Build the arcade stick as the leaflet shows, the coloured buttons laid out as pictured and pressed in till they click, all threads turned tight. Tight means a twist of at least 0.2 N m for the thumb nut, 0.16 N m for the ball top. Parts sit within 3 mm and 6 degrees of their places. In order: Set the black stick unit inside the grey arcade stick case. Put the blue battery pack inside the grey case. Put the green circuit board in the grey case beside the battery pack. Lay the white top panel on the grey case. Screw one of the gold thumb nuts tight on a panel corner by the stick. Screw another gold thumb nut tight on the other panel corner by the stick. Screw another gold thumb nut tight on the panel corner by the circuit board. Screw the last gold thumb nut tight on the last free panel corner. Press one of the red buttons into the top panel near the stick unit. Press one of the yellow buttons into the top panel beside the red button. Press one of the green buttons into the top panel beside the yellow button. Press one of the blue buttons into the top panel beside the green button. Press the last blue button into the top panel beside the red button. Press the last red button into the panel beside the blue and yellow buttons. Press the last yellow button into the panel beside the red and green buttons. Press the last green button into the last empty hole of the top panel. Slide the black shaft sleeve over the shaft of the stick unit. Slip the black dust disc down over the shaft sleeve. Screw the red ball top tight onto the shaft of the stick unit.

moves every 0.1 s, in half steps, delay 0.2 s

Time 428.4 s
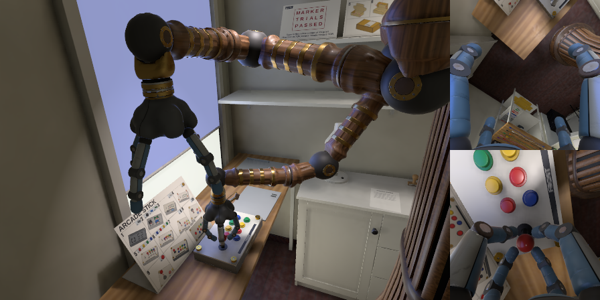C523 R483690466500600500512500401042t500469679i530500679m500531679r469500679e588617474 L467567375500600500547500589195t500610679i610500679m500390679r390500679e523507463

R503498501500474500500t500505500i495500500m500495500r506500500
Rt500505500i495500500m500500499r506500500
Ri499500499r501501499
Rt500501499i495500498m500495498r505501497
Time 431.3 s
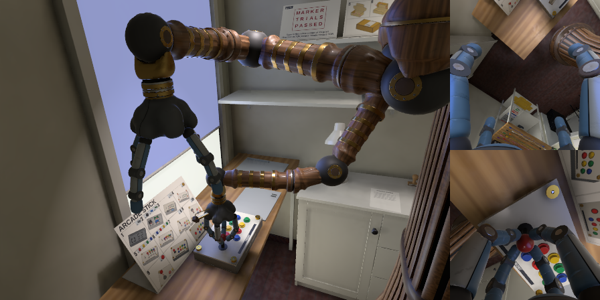C523 R483690466500600500528500596029t500476678i524500679m500525679r476499679e588612454 L467567375500600500547500589195t500610679i610500679m500390679r390500679e523507463

R504498499502580499500t500501499i497501499m500497499r503500499
R503498501503552501500t500499500i501500500m500501500r499500500
R504498502501504502500t500499500i501500500m500501500r499500500
R504498502500460500500t500498500i502500500m500502500r498500500
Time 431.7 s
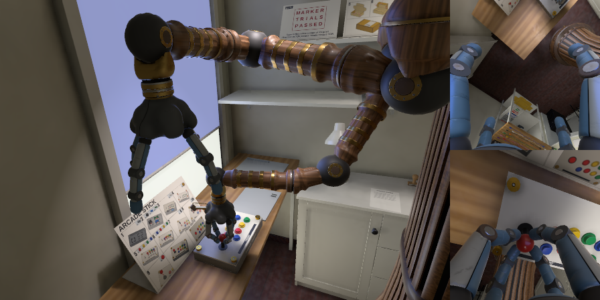C523 R483690466500600499584500555030t500476678i524499679m500525679r475499679e587609449 L467567375500600500547500589195t500610679i610500679m500390679r390500679e523507463

R504498502500424500500t500498500i502500500m500503500r498500500
R504498502500404500500t500496500i505500500m500504500r495501499
R503498501500398500500t500496500r496501499
R503498501500398500500i503501500
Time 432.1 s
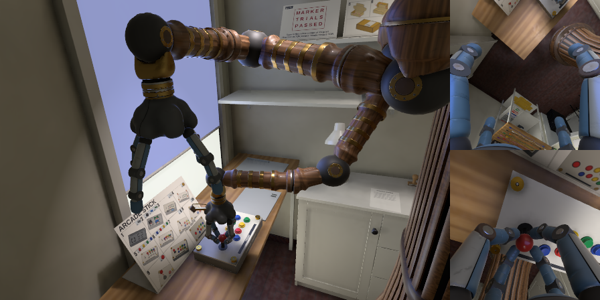C523 R484690466500600500569500572035t500473679i527499679m500527679r473499680e587610450 L467567375500600500547500589195t500610679i610500679m500390679r390500679e523507463

R503498501498398501500t500499500
R504498502498400501500e495502521
R503498501500400500500
R502498499500398500500
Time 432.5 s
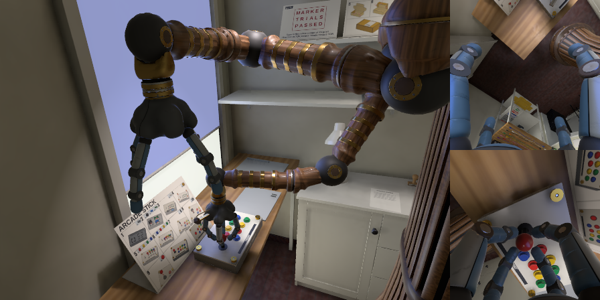C523 R484690466500600501498499600041t500469679i530500679m500530679r469500679e588613456 L467567375500600500547500589195t500610679i610500679m500390679r390500679e523507463

R504500502499398498500
R504498502499398498500
R503498501498398501500
R503498501498398501500
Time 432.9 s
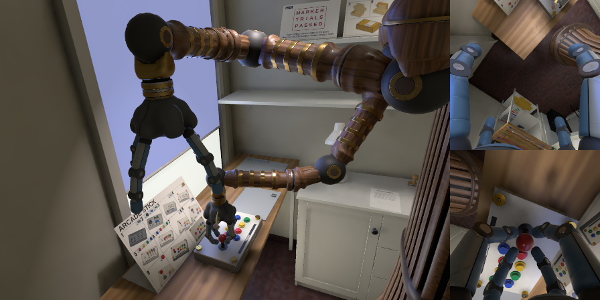C523 R484690466500600500428500570041t500469679i531500679m500530679r469500679e588614461 L467567375500600500547500589195t500610679i610500679m500390679r390500679e523507463

R504498502500398500500
R504498502500398500500e490498514
R503498501500400500500
R502498499500400500500
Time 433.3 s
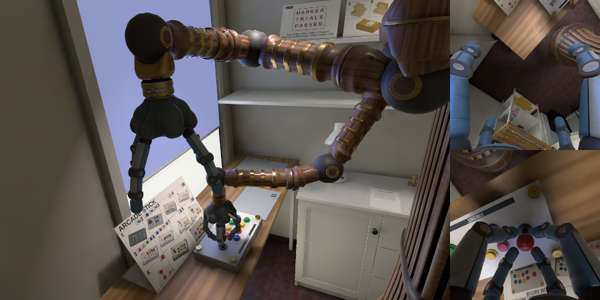C523 R484690466500600500400500499041t500469679i531500679m500530679r469500679e589616466 L467567375500600500547500589195t500610679i610500679m500390679r390500679e523507463

R501498502500398500500
R504498502499398498500
R504498502499398498500
R503498501498398501500
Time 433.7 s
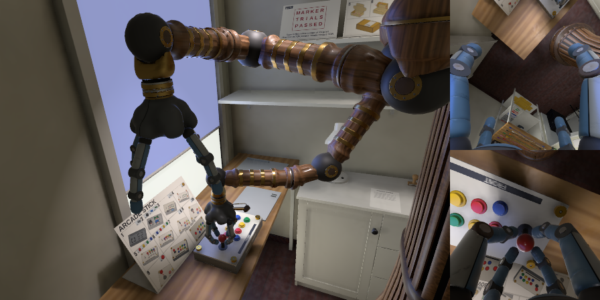C523 R483690466500600500430500429041t500469679i531500679m500530679r469500679e589616469 L467567375500600500547500589195t500610679i610500679m500390679r390500679e523507463

R503498501498400501500
R503498501500406500500t500502500i497500500m500497500r502500500
R503498501500422500500t500505500i494500500m500494500r504500500e493496507
R506498501500442500500r504500500
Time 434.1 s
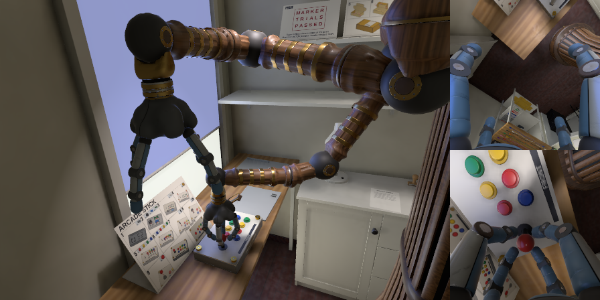C523 R483690466500600500500500400041t500469679i531500679m500530679r469500679e588617474 L467567375500600500547500589195t500610679i610500679m500390679r390500679e523507463

R506498501500468500500t500505500i494500499m500494499r505500500
Rt500505500i494500499m500499499r505500500
Rt500502500i499500499r505500500
Rt500501499i496500498m501495498r503500498
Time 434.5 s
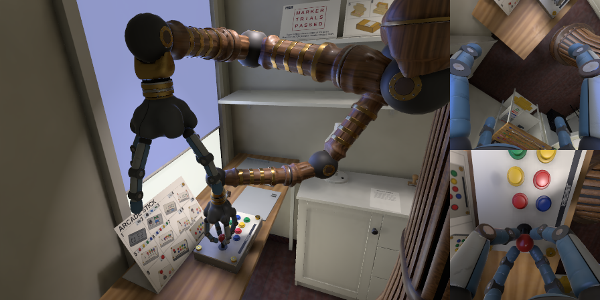C523 R484690466501600500544500410032t500474679i525500679m500526679r473500679e588617476 L467567375500600500546500589195t500610679i610500679m500390679r390500679e523507463

R503500501498504501500t500504497i492499496m501489496r507500496
R503500501500524500500t500506496i488499494m500487494r510500494
R503498501500546500500t500505498i491500496m500490496r507500497
R503498501500570500500t500505498i491501496r507500497
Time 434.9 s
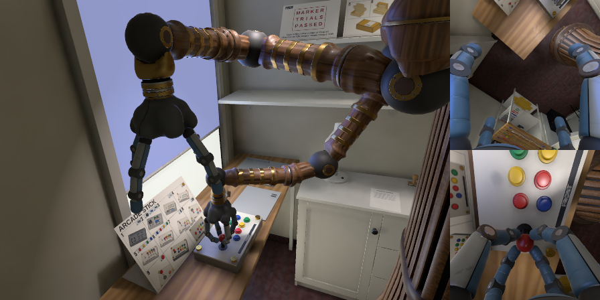C523 R484690466500600500543500410030t500475679i524500679m500525679r474500679e588617476 L467567375500600500546500589195t500610679i610500679m500390679r390500679e523507463

R503498501500590500500t500507497i489502495m499489495r509500496
R504498502500598500500i488502494m499488494r511500495
R504498502500600500500
R503498501500602500500r510499495
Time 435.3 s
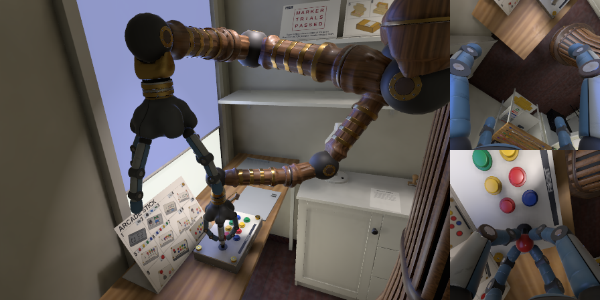C523 R484690466500600500493500400029t500476678i524500679m500524679r475500678e588617473 L467567375500600500547500589195t500610679i610500679m500390679r390500679e523507463

R503498501500602500500e493492476
R504498502502602499500
R503498501502602499500
R503498501501602502500
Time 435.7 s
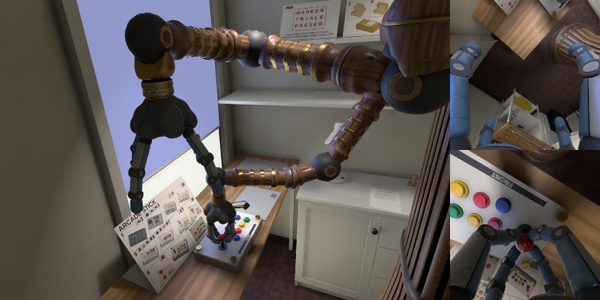C523 R484690466500600499426500433028t500476678i524500679m500524679r475500678e589617469 L467567375500600500547500589195t500610679i610500679m500390679r390500679e523507463

R503498501501602502500
R504498502500602500500
R504498502500602500500
R503498501500602500500e490486475
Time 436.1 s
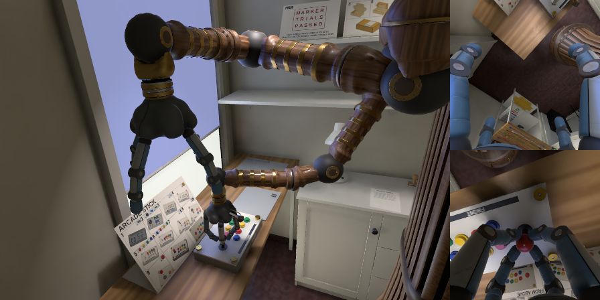C523 R484690466500600500400500505028t500476678i523500678m500524679r475500678e589616465 L467567375500600500546500589195t500610679i610500679m500390679r390500679e523507463

R503498501502602499500
R503498501502602499500
R504498502500602500500i489502495m498488495r510499495
R504496502501602502500
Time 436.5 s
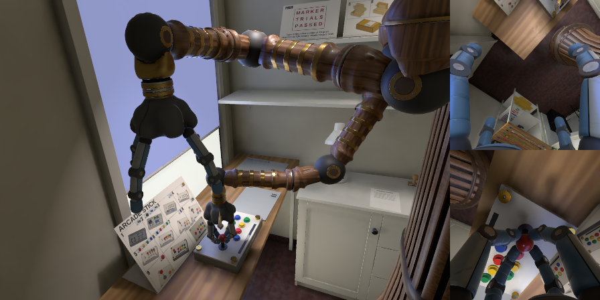C523 R483690466500600499433500574028t500476678i523500678m500524679r475500678e588614460 L467567375500600500547500589195t500610679i610500679m500390679r390500679e523507463

R504496502503602501500
R503498501502602499500
R503498501500602500500e486482473
R504498499500602500500
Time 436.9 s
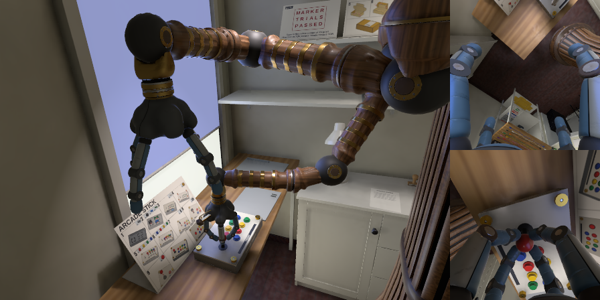C523 R483690466500600500504500600028t500476678i523500679m500524679r475500678e588613456 L467567375500600500546500589195t500610679i610500679m500390679r390500679e523507463

R504496499500600500500t500506497i491502496m499491495r508499496
R503496501502584499500t500502499i496501499m500496499r503500499
R503498501503560501500t500499500i501500500m500501500r499500500
R503498501501514502500t500499500m500501500r499500500
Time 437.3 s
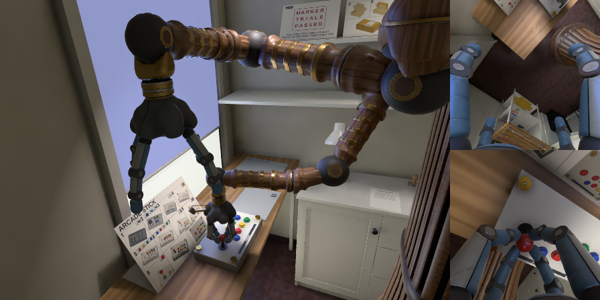C523 R483690466500600499573501568028t500476678i523500679m500524679r475500678e587610450 L467567375500600500547500589195t500610679i610500679m500390679r390500679e523507463

R506496501500466500500t500498500i502500500m500502500r498500500
R504498502500430500500t500498500i502500500m500502500r498500500
R504498502500408500500t500496500i504500500m500504500r496500500
R504498502500400500500r498500500
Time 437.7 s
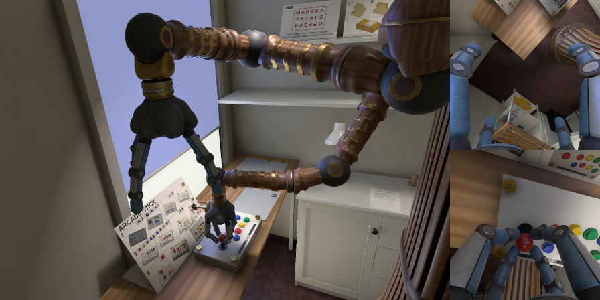C523 R484690466500600500582500558033t500474679i525500679m500526679r473499679e587610449 L467567375500600500547500589195t500610679i610500679m500390679r390500679e523507463

R503498501500398500500i504500500m500504500
R502498499500398500500r499500500e493502519
R504500502498398501500
R503498501497398499500
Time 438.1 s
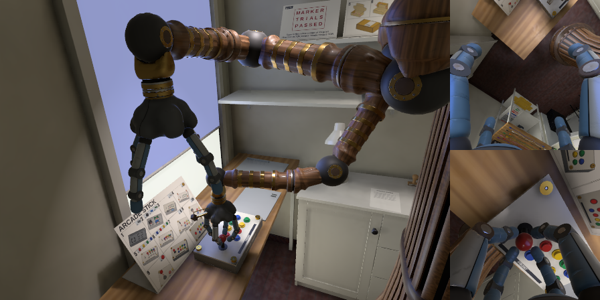C523 R483690466500600501522499598040t500470679i529500679m500530679r470500679e588612455 L467567375500600500547500589195t500610679i610500679m500390679r390500679e523507463

R504498502499398498500
R503498501500398500500
R504500502500398500500
R503498501498400501500
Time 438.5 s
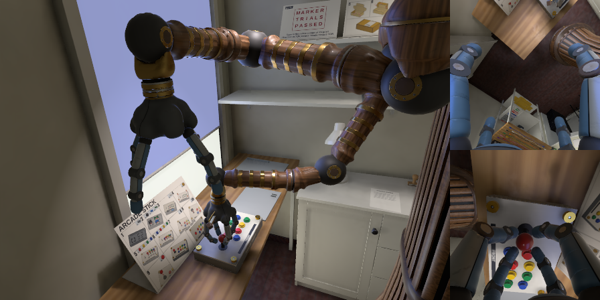C523 R483690466500600500446500584042t500470679i531500679m500531679r469500679e588614459 L467567375500600500547500589195t500610679i610500679m500390679r390500679e523507463

R503498501497400499500
R503498501500398500500e491496516
R504498502500398500500
R503498501500398500500
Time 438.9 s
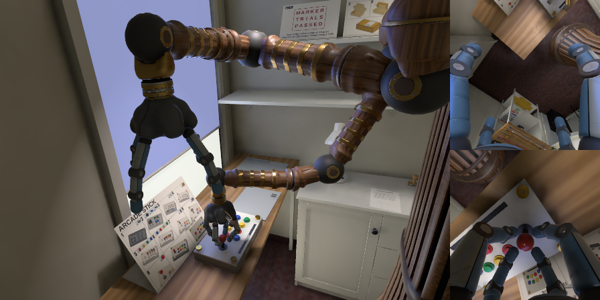C523 R484690466500600500403500523042t500470679i531500679m500531679r469500679e589616464 L467567375500600500547500589195t500610679i610500679m500390679r390500679e523507463

R503498501500398500500
R503498501500398500500
R502498503500398500500
R504498502497398499500
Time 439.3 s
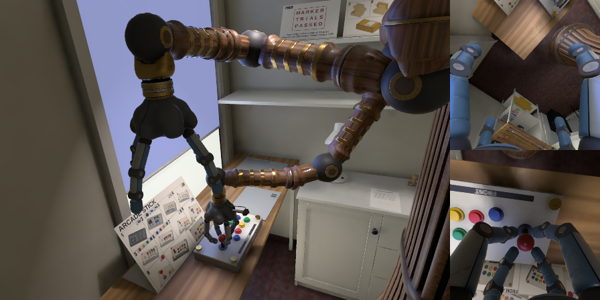C523 R484690466500600500415500447042t500470679i531500679m500531679r469500679e589616468 L467567375500600500547500589195t500610679i610500679m500390679r390500679e523507463

R504498499497400499500e490498514
R503498501500402500500
R503498501500404500500t500502500i498500500m500497499r502500500
R504498502500418500500t500505500i495500500m500494499r505500500
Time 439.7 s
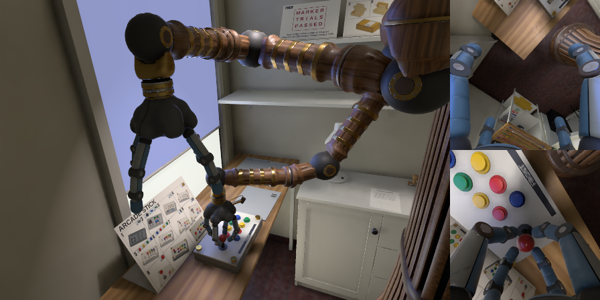C523 R484690466500600500477500403042t500470679i531500679m500531679r469500679e588617473 L467567375500600500547500589195t500610679i610500679m500390679r390500679e523507463

R503498501498436501500t500505500i495500500
R503498501498462501500t500505500i494500500m500495500r505500500
R504498502500486500500t500505500i494500500m500495500r505500500
Rt500505500i494500500m500501500r505501500
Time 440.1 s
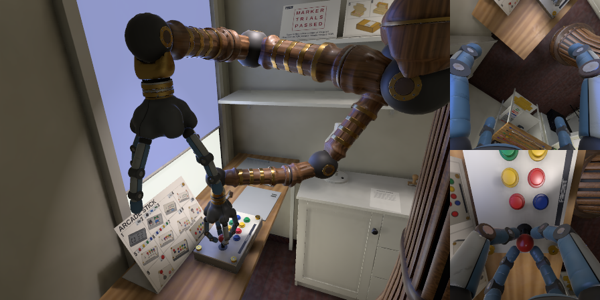C523 R483690466500600500538500408033t500474679i527500679m500527679r473500679e588617476 L467567375500600500547500589195t500610679i610500679m500390679r390500679e523507463

Rt500502499i496500498m501496498r504501498
R503500501500502500500t500504496i492500495m501491495r508500495
R504500499500520500500t500507495i488500493m501486493r512500493
R503498501500544500500
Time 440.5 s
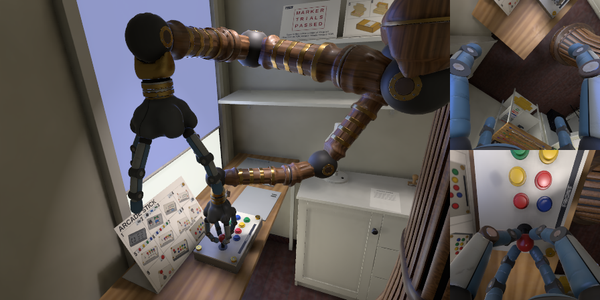C523 R483689466501600500544500410030t500477680i524500680m499527679r475500680e588617476 L467567375500600500547500589195t500610679i610500679m500390679r390500679e523507463

R503498501501566502500m500489495
R503496501501586502500m499489495
R504496502500598500500e495494479
R503498501500600500500
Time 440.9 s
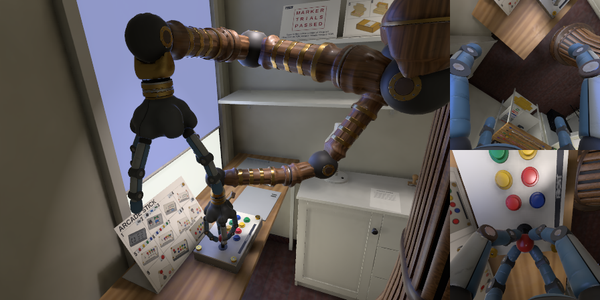C523 R483690466500600500515500401028t500477678i524499679m500525678r476500678e588617475 L467567375500600500547500589195t500610679i610500679m500390679r390500679e523507463

R503498501500602500500
R503496501500602500500
R503496501500602500500
R503498501501602502500
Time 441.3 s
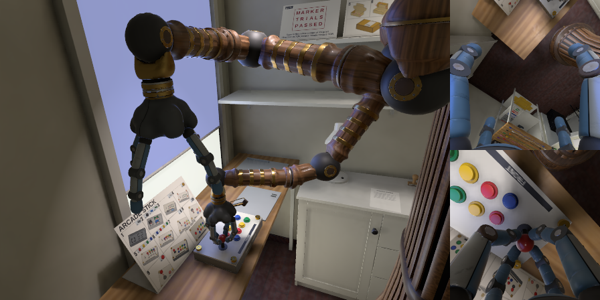C523 R484690466500600500443500418028t500477678i523499679m500525678r476500678e588617471 L467567375500600500546500589195t500610679i610500679m500390679r390500679e523507463

R503496501501602502500e493490476
R504496502500602500500
R503498501500602500500
R501498502502602499500i488502494r511499495
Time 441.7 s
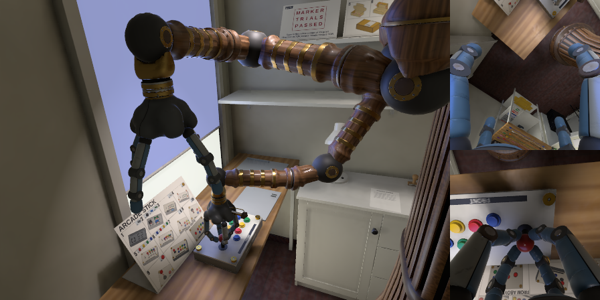C523 R484690466500600500402500482028t500477678i523499679m500525678r476500678e589616466 L467567375500600500547500589195t500610679i610500679m500390679r390500679e523507463

R503498501502602499500
R504498502500602500500
R504496502501602502500
R504496502501602502500e491488472
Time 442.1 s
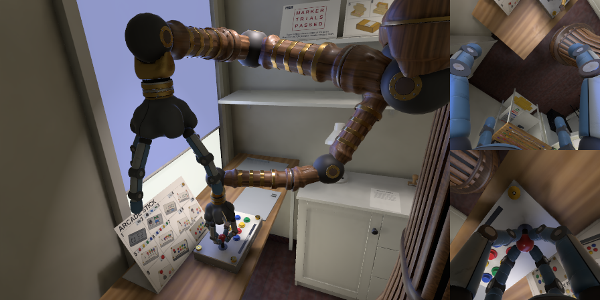C523 R483690466500600500418500557028t500477678i523500679m500525678r476500679e588615462 L467567375500600500546500589195t500610679i610500679m500390679r390500679e523507463

R503498501500602500500
R504498499500602500500
R503496501502602499500
R504498502502602499500
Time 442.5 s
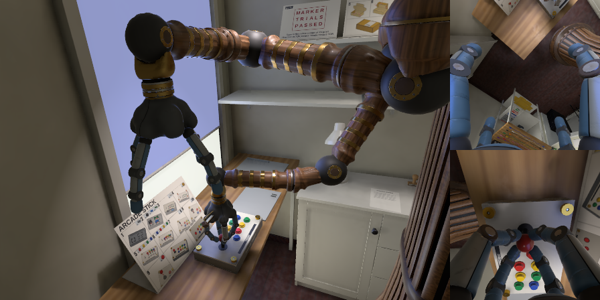C523 R483690466500600499481501598028t500477678i523500679m500525678r476499679e588613457 L467567375500600500547500589195t500610679i610500679m500390679r390500679e523507463

R503498501500602500500
R503496501501600502500t500506498i490502495m499490496
R504496499502586499500t500503499i495501498m500495498r505500498
R506496501502568499500t500499500i500499500m500500499r499500500
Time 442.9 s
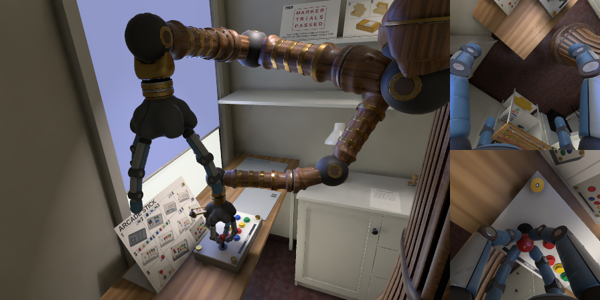C523 R483690466500600499556501583028t500477678i523500679m500525678r476499679e587611452 L467567375500600500547500589195t500610679i610500679m500390679r390500679e523507463

R503498501500530500500i501500500m500501500
R503498501501488502500t500498500i501500500m500502500r498500500
R504498502501448502500t500498500i502501500m500502500r498500500e494500509
R504498502500416500500t500496499i504500499m500504499r496500499
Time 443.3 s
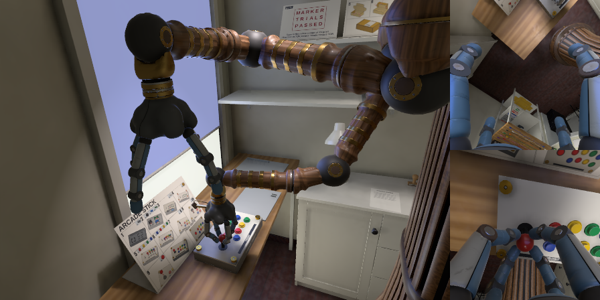C523 R483690466500600500588500547031t500475679i525499679m500526678r474500679e587609449 L467567375500600500547500589195t500610679i610500679m500390679r390500679e523507463

R503498501500402500500t500495500i505500500m500503500r496500500
R504498502500400500500i504500500
R504498502500400500500
R503498501500400500500m500501500
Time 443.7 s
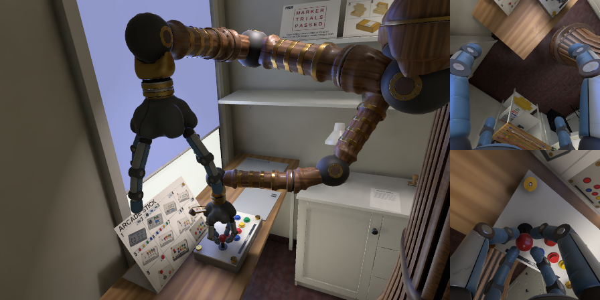C523 R483690466500600500550500587038t500471678i528500679m500529678r471499678e588611452 L467567375500600500547500589195t500610679i610500679m500390679r390500679e523507463

R503500501500400500500m500501500
R503498501497400499500r500501500
R503498501497400499500
R504498502500400500500e492500517
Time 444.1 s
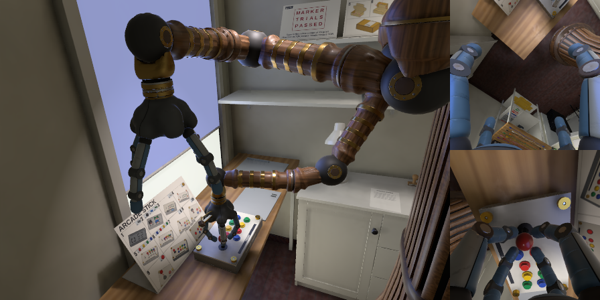C523 R483690466500600501476499597041t500469679i530500679m500530678r469499679e588614457 L467567375500600500547500589195t500610679i610500679m500390679r390500679e523507463

R504498502500402500500
R503498501500402500500
R503498501500400500500
R503498501499400498500
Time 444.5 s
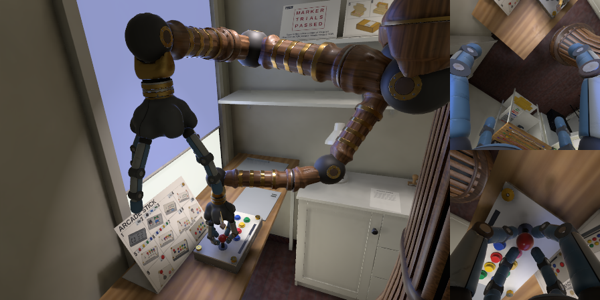C523 R484690466500600500415500553042t500469679i530500679m500531679r469500679e589615462 L467567375500600500547500589195t500610679i610500679m500390679r390500679e523507463

R504498502499400498500
R504500502498400501500
R503500501498400501500
R503498501500400500500e492496513
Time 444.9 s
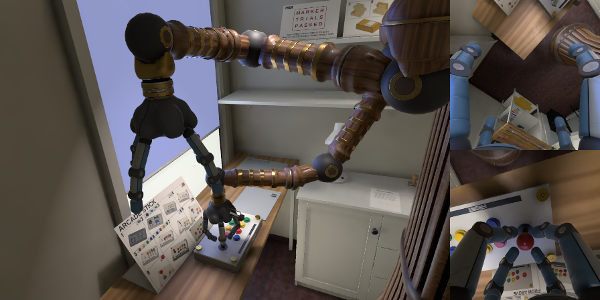C523 R484690466501600500402501480042t500469679i530500679m500531679r469500679e588616467 L467567375500600500547500589195t500610679i610500679m500390679r390500679e523507463

R503496501500400500500
R503498501500402500500
R503498501500402500500
R504498502500400500500
